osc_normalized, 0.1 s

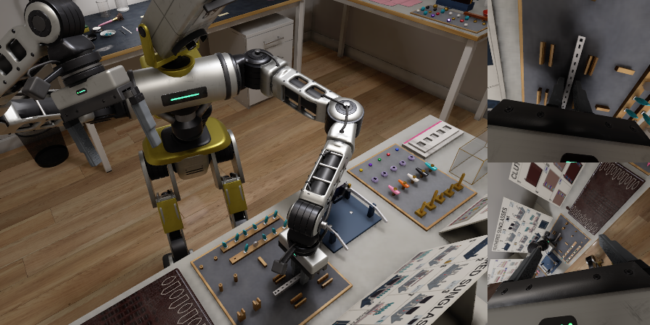R 431 -152 433, 40 19 -90, -36 -87 -34, 110. L 524 146 22, 0 0 -100, -96 -28 0, 18. Base. Camera 935 -95 799, -72 21 -66, 32 94 -5

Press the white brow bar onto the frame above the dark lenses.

[0.000, 0.000, 0.000, 0.000, 0.000, 0.000, -1.00, 0.001, 0.002, 0.001, 0.000, 0.000, 0.000, 0.99, 0.000, 0.000, 0.000]
